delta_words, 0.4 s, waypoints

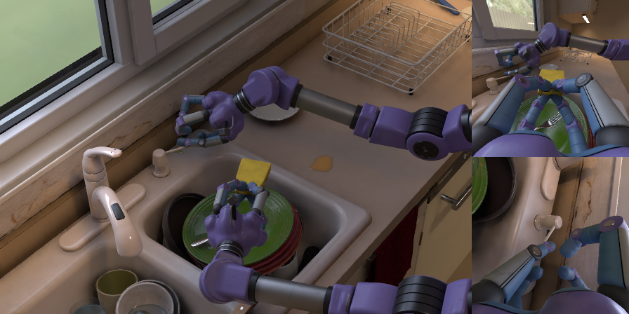R -169 1273 1531, -82 57 -7, -36 -42 83, 13, tips 0 2 177, 34 0 132, 0 34 132, -34 0 132. L -9 1222 1289, 19 0 98, 70 -70 -14, 11, tips 0 17 173, 13 3 172, -1 -13 172, -14 -1 172. Camera 1362, -2 66 75, 100 3 0

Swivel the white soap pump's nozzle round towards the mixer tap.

R right 14 down 4 near 41 tipnear 1 ccw 3 open 5t500494504i500500500m500500500r500500500 L right 0 close 11t500481488i473497479m501528479r528501479
